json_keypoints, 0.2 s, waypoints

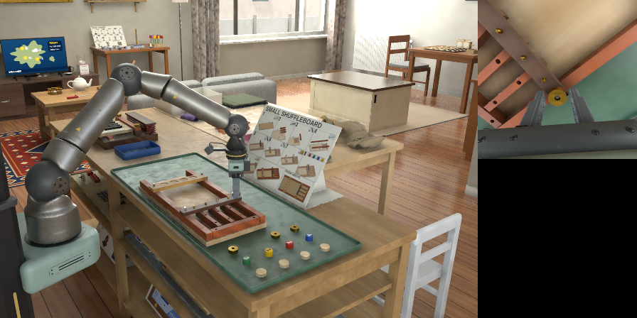R 530 -273 76, 0 0 -100, 78 63 0, 37. Base. Camera -558 -1156 693, 73 59 -34, 63 -78 0
{"arm": {"points": [529.4, -273.1, 196.3, 507.4, -291.3, 76.3, 552.0, -255.2, 76.4]}, "base": [0.0, 0.0, 0.000]}

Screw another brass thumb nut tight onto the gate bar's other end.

{"arm": {"points": [529.4, -273.3, 196.3, 507.3, -291.2, 76.3, 552.0, -255.2, 76.4]}}
